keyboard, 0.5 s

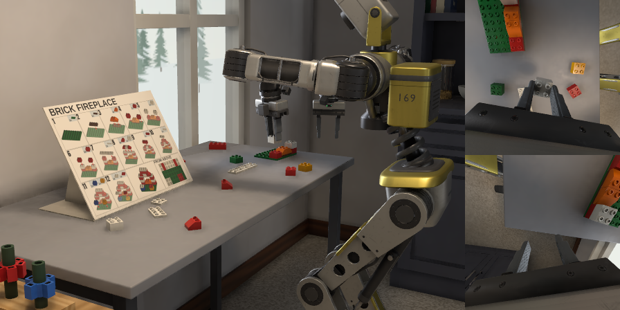R 338 406 2130, -1 100 0, -99 -1 14, 50. L 136 376 1946, 10 99 7, 58 -1 -82, 30. Base. Camera 479, 0 22 98, 100 0 0

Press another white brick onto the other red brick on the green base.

L> d7 f29 w90 q14 x10
